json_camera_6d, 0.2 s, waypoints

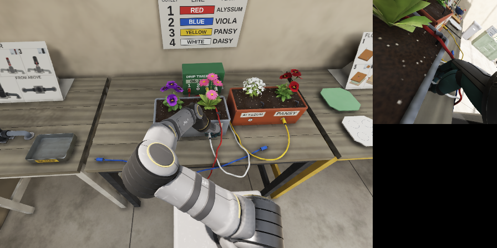R 104 47 794, -10 46 88, 99 9 7, 9, tips 11 29 105, 20 49 105, 6 51 106. Base. Head -3 53. Camera 1558, 0 -60 -80
{"arm": {"position": [0.104, 0.047, 0.794], "rotation": [0.044, -0.886, 0.462, 0.994, 0.086, 0.070], "gripper": 0.009, "thumb": [0.011, 0.029, 0.105], "index": [0.020, 0.049, 0.105], "middle": [0.006, 0.051, 0.106]}, "base": [0.000, 0.000, 0.000], "head": [-0.050, 0.932]}

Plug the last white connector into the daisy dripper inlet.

{"arm": {"position": [0.104, 0.056, 0.788], "rotation": [0.043, -0.886, 0.462, 0.994, 0.085, 0.071], "gripper": 0.000, "thumb": [0.015, 0.051, 0.096], "index": [0.018, 0.038, 0.101], "middle": [0.005, 0.040, 0.100]}, "base": [0.000, 0.000, 0.000], "head": [-0.050, 0.931]}
